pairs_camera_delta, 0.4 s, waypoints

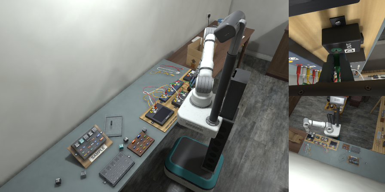R 432 -104 1867, -49 86 12, 70 47 -54, 9. Base. Camera 1279, -4 -73 -68

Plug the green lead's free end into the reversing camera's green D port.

position x=+0 y=+0 z=+1 rotation rx=+0.4 ry=+0.0 rz=-0.1 grip=-9 | base forward=+0 left=+0 turn_left=+0.0
